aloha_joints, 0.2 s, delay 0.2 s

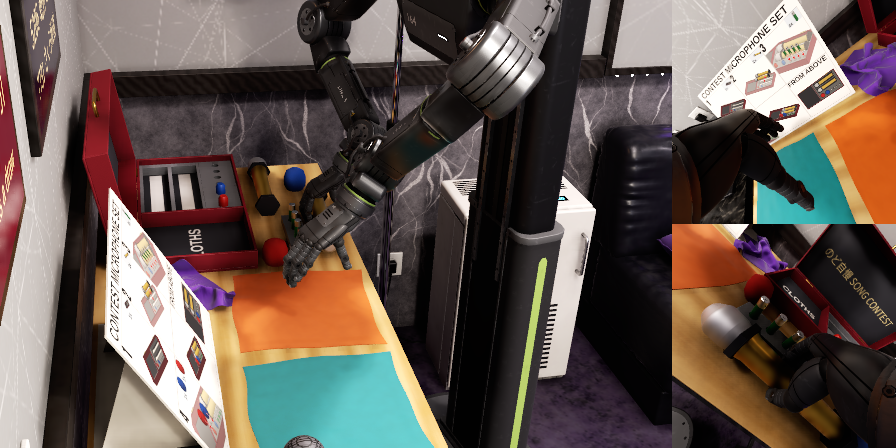R joints 21 50 -105 110 -27 -72 120, 234 -198 22, 0 0 -100, 99 -16 0, 28, tips 15 19 104, 18 60 105, 3 59 105, -10 59 102, -23 57 92. L joints 89 52 -141 122 8 -55 114, 416 226 177, 0 0 -100, -100 0 0, 81, tips 13 10 103, 18 -89 104, 3 -90 105, -11 -90 102, -24 -88 86. Torso joints 926. Base. Camera 883 1353 911, -35 -81 -47, -92 39 3
[1.555, 0.914, -2.469, 2.136, 0.137, -0.956, 1.993, 1.00, 0.013, 0.010, 0.103, 0.018, -0.089, 0.104, 0.003, -0.090, 0.105, -0.011, -0.090, 0.102, -0.024, -0.088, 0.086, 0.375, 0.867, -1.833, 1.913, -0.466, -1.253, 2.089, 0.34, 0.015, 0.019, 0.104, 0.018, 0.060, 0.105, 0.003, 0.059, 0.105, -0.010, 0.059, 0.102, -0.023, 0.057, 0.092, 0.926, 0.000, 0.000, 0.000]

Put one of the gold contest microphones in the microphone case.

[1.557, 0.915, -2.469, 2.137, 0.137, -0.956, 1.992, 1.00, 0.013, 0.010, 0.103, 0.018, -0.089, 0.104, 0.003, -0.090, 0.105, -0.011, -0.090, 0.102, -0.024, -0.088, 0.086, 0.423, 0.955, -1.851, 2.102, -0.437, -1.331, 2.030, 0.16, 0.013, 0.047, 0.094, 0.017, 0.045, 0.101, 0.004, 0.050, 0.102, -0.010, 0.055, 0.101, -0.023, 0.056, 0.092, 0.925, 0.000, 0.000, 0.000]
